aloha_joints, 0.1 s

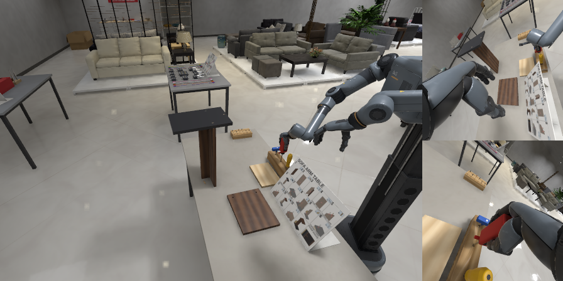R joints 45 18 -78 61 28 -93 142, 569 -147 935, 2 -4 -100, 19 -98 4, 35, tips 8 22 122, 26 70 124, 6 76 125, -14 65 121. L joints 59 115 -65 129 111 -38 -10, 490 338 1290, -1 0 -100, -82 57 1, 72, tips 16 -2 124, 28 -91 125, 6 -91 125, -17 -91 121. Torso joints 922. Base. Camera 845 1133 1799, 14 -82 -56, -99 -16 -1
[1.032, 2.005, -1.137, 2.247, 1.938, -0.662, -0.171, 0.75, 0.016, -0.002, 0.124, 0.028, -0.091, 0.125, 0.006, -0.091, 0.125, -0.017, -0.091, 0.121, 0.787, 0.312, -1.356, 1.066, 0.492, -1.616, 2.483, 0.36, 0.008, 0.022, 0.122, 0.026, 0.070, 0.124, 0.006, 0.076, 0.125, -0.014, 0.065, 0.121, 0.922, 0.000, 0.000, 0.000]

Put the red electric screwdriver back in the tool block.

[1.032, 2.006, -1.137, 2.247, 1.939, -0.661, -0.172, 0.75, 0.017, -0.002, 0.124, 0.027, -0.091, 0.124, 0.006, -0.091, 0.125, -0.016, -0.091, 0.121, 0.787, 0.314, -1.355, 1.070, 0.492, -1.619, 2.483, 0.21, 0.020, 0.069, 0.102, 0.024, 0.043, 0.114, 0.006, 0.057, 0.119, -0.014, 0.060, 0.120, 0.923, 0.000, 0.000, 0.000]
